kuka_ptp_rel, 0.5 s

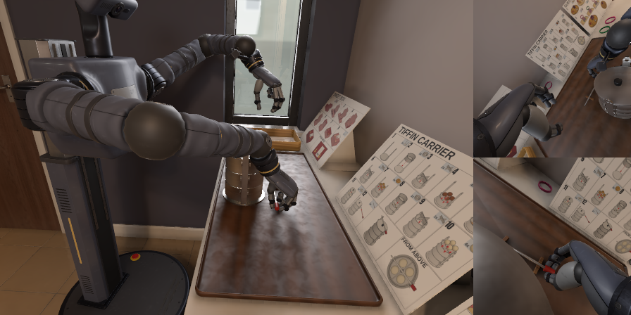R joints 91 24 -109 89 66 -54 71, 592 -39 23, -17 8 -98, 98 14 -16, 9, tips 15 36 124, 23 60 125, 7 59 125, -10 40 59, -21 40 53. L joints 133 54 -119 113 94 -57 37, 525 198 267, 0 0 -100, -93 37 0, 41, tips 15 -19 124, 24 -75 125, 6 -75 125, -10 -40 66, -22 -39 59. Torso joints 629. Base. Camera 574 -708 454, -15 91 -39, 98 18 3

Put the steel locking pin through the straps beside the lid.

R: PTP_REL {A1 7.11, A2 5.78, A3 2.36, A4 0.45, A5 12.69, A6 -4.29, A7 -11.42}
R: GRIP(0.0)
R: SET_ring({ring_x -0.3, ring_y 1.5, ring_z -2.2})
R: SET_little({little_x -0.5, little_y 1.0, little_z -0.8})
L: PTP_REL {A1 0.19, A2 -0.12, A3 0.16, A4 -0.20, A5 0.35, A6 -0.25, A7 -0.17}
L: GRIP(41.3)
SET_torso({t1 -2.4})
